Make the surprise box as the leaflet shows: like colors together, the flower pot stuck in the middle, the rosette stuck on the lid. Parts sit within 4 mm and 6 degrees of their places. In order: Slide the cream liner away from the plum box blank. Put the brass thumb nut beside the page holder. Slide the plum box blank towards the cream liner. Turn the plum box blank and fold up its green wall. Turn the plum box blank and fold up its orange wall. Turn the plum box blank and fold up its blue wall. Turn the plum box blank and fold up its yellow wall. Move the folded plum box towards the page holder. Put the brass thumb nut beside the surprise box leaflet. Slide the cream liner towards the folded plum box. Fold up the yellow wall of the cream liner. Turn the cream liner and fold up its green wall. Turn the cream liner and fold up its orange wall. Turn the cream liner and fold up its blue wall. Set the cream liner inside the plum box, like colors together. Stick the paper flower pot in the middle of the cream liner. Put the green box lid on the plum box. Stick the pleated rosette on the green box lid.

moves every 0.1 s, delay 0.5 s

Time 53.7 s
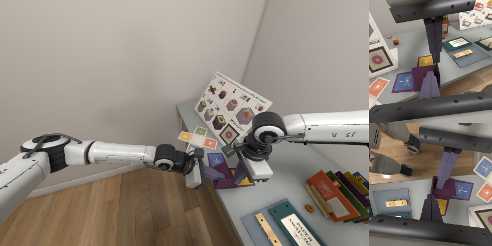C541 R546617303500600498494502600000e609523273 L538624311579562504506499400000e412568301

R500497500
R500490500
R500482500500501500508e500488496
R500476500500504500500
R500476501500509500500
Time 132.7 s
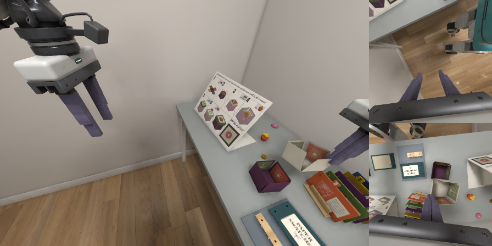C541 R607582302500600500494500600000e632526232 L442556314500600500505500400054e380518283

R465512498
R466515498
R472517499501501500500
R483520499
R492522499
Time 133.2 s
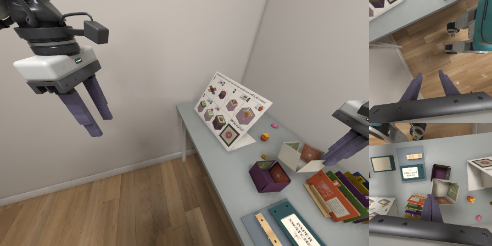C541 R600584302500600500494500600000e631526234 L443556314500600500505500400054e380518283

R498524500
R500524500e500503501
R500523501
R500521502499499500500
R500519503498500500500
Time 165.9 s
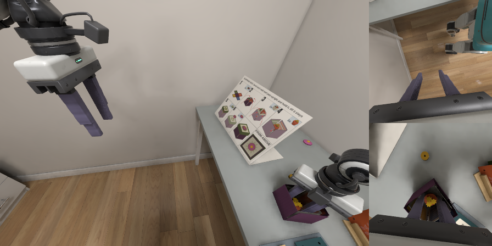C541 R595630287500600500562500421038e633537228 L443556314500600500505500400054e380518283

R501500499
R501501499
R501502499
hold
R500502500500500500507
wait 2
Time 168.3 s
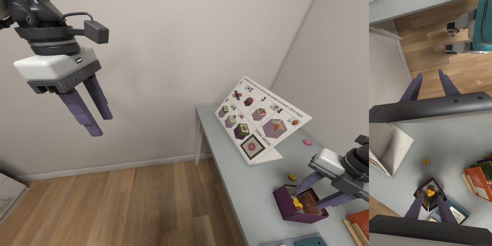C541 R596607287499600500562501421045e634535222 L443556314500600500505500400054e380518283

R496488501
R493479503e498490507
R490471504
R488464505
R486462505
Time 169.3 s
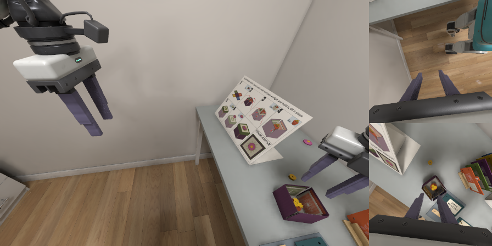C541 R590588289500600500562500421045e633528228 L443556314500600500505500400054e380518283

hold
R500500500
hold
B500500501
B500500510
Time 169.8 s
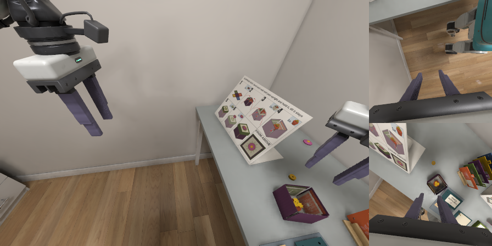C541 R586576291499600500562500421045e631523232 L443556314500600500505500400054e381518283

B500500526
R499500501 L499500500 B500500544
B500500556
R499500501500499500500 B500500560
L499500499 B500500557
R500500500500500500500 B500500548
L500500500 B500500533
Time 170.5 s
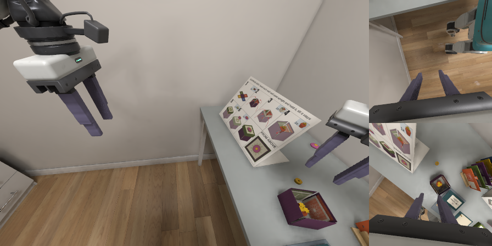C541 R586576291499600500562500421045e631523233 L443556314500600500505500400054e380518283

R501500499 B500500515
L502500501 B505500502
B516500498
R501501501 B529500499
B540500500
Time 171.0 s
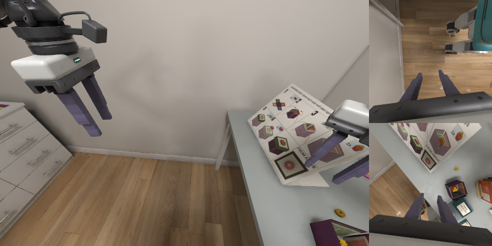C541 R586576291500600499562500422045e631523233 L442556313500600500505500400054e380518283

B549500500
L501500500 B556500500
B560500500
B563500500
B563500500
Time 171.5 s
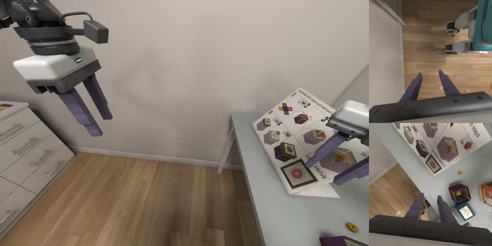C541 R586576291499600500562500422045e631524232 L443556314500600500505500400054e381518283

B560500500
B555500500
B548500500
B539500500
B529500500
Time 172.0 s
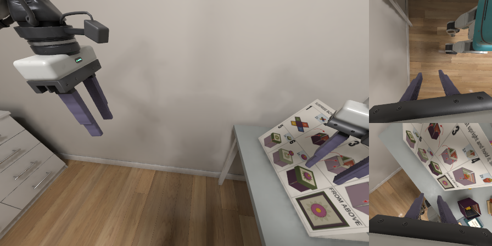C541 R586576291499600500562500422045e631524232 L443556314500600500505500400054e381518283

B517500500
B506500499
B500500496
B499500490
B500500484
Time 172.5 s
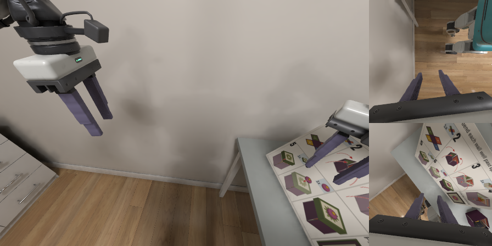C541 R586576291499600499562500422045e631523232 L443556313500600500505500400054e381518283

B500500478
B501500473
B501500467
B501500461
L501500501 B501500456
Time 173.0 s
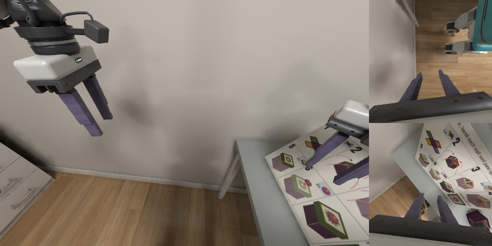C541 R586576291499600500562500422045e631524232 L443556314500600500505500400054e381518283

R500500499 B501500451
B500500447
R501500499500501500500 B500500442
B501500438
B501500434
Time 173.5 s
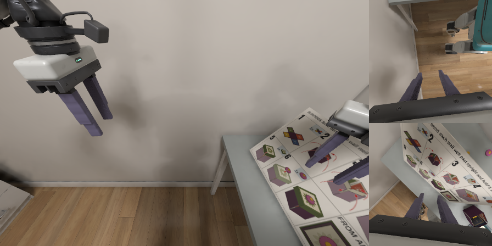C541 R586576291499600500562500422045e631524232 L443556314500600500505500400054e381518283

B501500430
B501500427
B501500424
B501500422
B501500420
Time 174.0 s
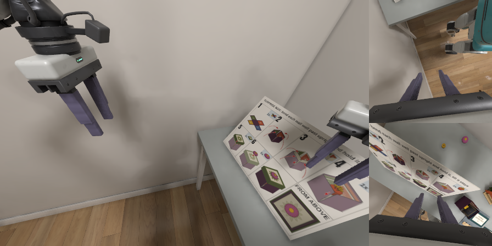C541 R586576290499600500561500421045e631524232 L443556314500600500505500400054e381518283

L501500500 B501500418
B501500417
B501500416
B501500416
B501500416
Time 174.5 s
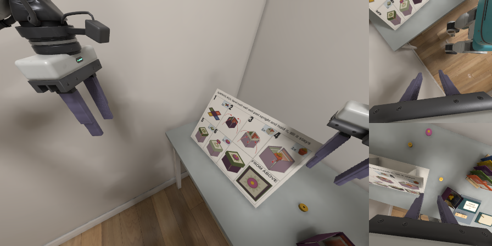C541 R586576290499600500561500421045e631524232 L443556314500600500505500400054e381518283

B501499416
B501499417
B501500419
B501500421
L499500500 B501500423
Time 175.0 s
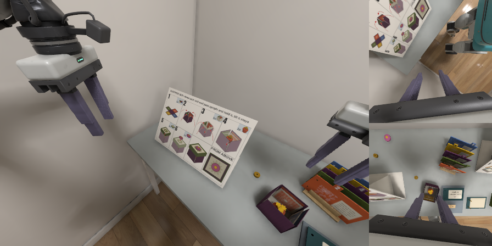C541 R586576290499600500561500421045e631524232 L443556314500600500505500400054e381518284

B501500426
B501500429
B500500432
B500500436
B501500440
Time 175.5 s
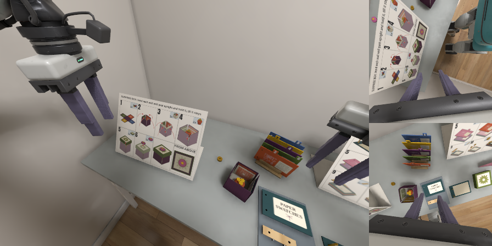C541 R586576290499600500561500421045e631524232 L443556314500600500505500400054e381518284

B501500444
L499500500 B501500449
B500500454
B500500459
R499500501 B500500464
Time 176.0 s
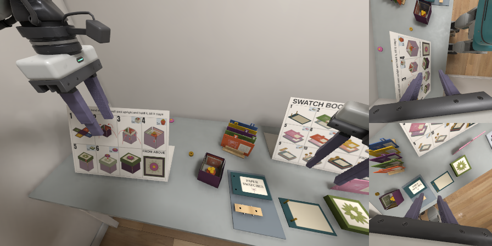C541 R586576290499600500561501421045e631524232 L443556314500600500505500400054e381518284

B501500470
B501500476
B500500482
L499500499 B500500488
B500500493
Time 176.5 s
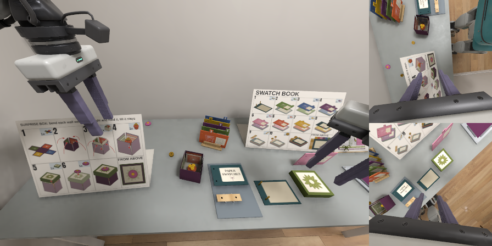C541 R586576291499600500561500421045e631524232 L443556314500600500505500400054e381518283

hold
hold
R500500500500499500500
hold
hold
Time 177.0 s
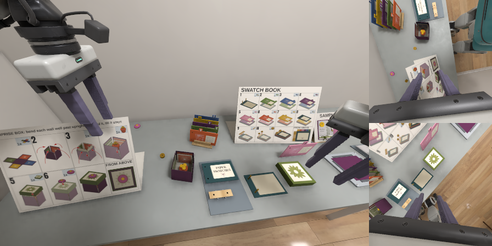C541 R586576291499600500561500421045e631524232 L443556314500600500505500400054e381518283

R504505503500497500540
R509511508500492500540
R515519514500486500540
R521525519500482500540
R525530522501478500540
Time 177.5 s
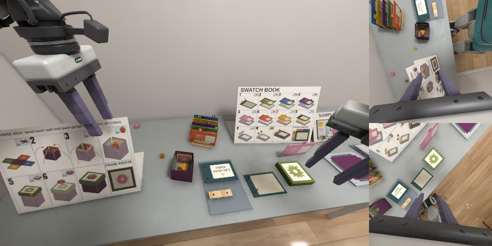C541 R586576291499600500562500422045e631524232 L443556314500600500505500400054e381518283

R527533524501476500531
R527533524501476499500
R527533525501476499500
R527533525501475499500
R527534524501475500500e496503515
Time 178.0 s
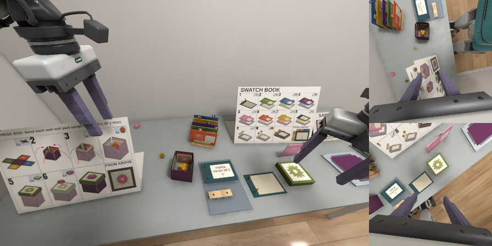C541 R595587299499600499582500442104e632527234 L443556314500600500505500400054e380518283

R525533523501476500500
R522532521501478499500
R515531515501485499500
R509528509
R504520504
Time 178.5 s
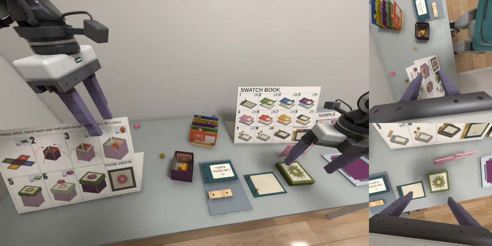C541 R610606312499600499599501485116e630531241 L443556314500600500505500400054e380518283

R501513501501500500500
hold
hold
hold
R500500500
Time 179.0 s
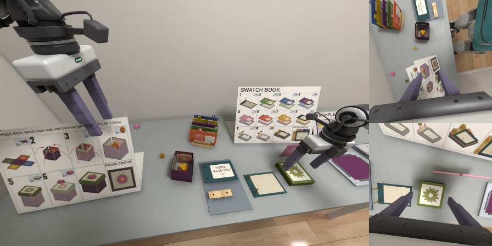C541 R617622319500600499600500508116e628535247 L443556314500600500505500400054e380518283

R500501500
R500504499
R500508498
R500514498
R500517498
R501514499
R501509500
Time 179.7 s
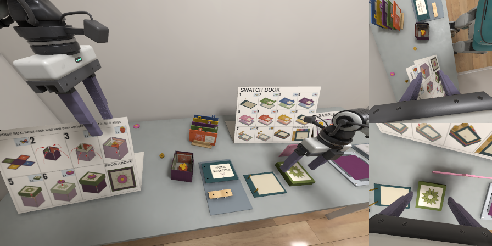C541 R617624319500600500600500508116e628535247 L443556314500600500505500400054e381518283

hold
hold
R500500500500501500478
hold
hold
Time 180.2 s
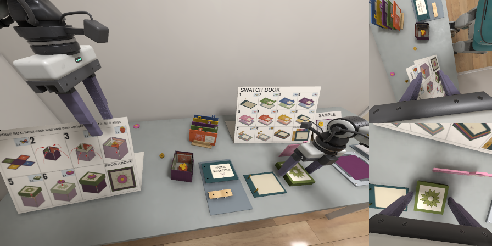C541 R618631318500600500600500508116e628538248 L443556314500600500505500400054e381518283

hold
hold
hold
hold
hold
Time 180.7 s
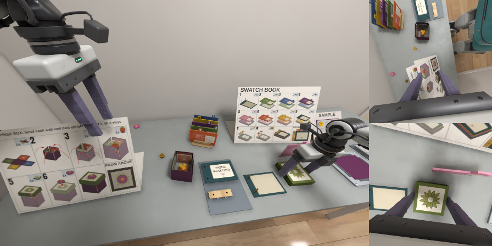C541 R618631318500600500600500507097e628538248 L443556314500600500505500400054e381518283

R500494500
R499487500
R497478500
R493473500500499500500
R481474500500493500500
R469479501500487500500e498490503
R457484501500483500500e495490510
R450489500500481500500e493491514
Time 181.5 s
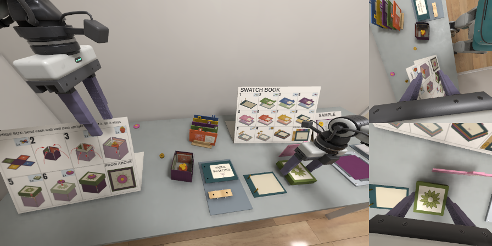C541 R617626318500600500600500507097e628536247 L443556314500600500505500400054e380518283

R447491500500481500500
R446491501499481500500
R446490501499480501500
R446490501500480501500
R447490500500481501500
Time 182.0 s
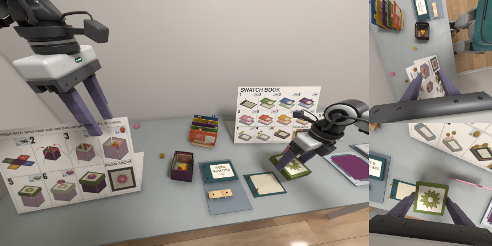C541 R599615318500600501595499531097e627531250 L443556314500600500505500400054e381518283

R447491500500481501500e478491527
R447491501500481500500
R446490501500481500500
R446490501500481501500
R447490501500480501500
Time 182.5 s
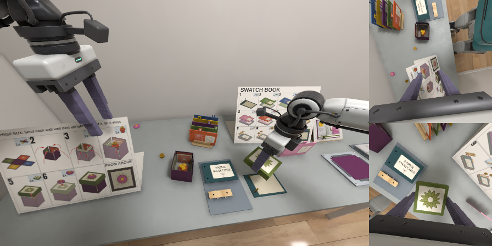C541 R569610319500600500577500564097e618528264 L443556314500600500505500400054e381518283

R447490501500480501500
R447490501500481501500
R449491500500482500500e461495520
R454492500500483500500e462493516
R465493501500487501500
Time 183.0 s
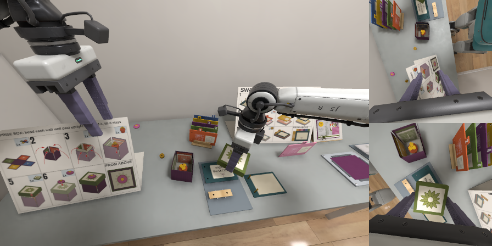C541 R539604319500600500548500588097e602525279 L443556314500600500505500400054e380518283

R477496501501492501500
R489498500
R497499500500499500500
hold
R500500500500500501500
